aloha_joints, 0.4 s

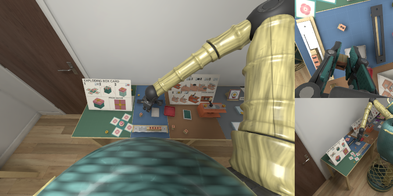R joints 117 20 45 131 -109 -44 53, 538 9 183, 19 13 -97, 86 -50 10, 21. Torso joints 778. Base. Camera 126 0 820, 62 1 -78, 2 -100 0
[2.043, 0.357, 0.792, 2.285, -1.903, -0.769, 0.921, 0.19, 0.778, 0.000, 0.000, 0.000]

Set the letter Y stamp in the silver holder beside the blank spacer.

[1.938, 0.178, 0.766, 2.209, -1.588, -0.705, 0.385, 0.15, 0.777, 0.000, 0.000, 0.000]
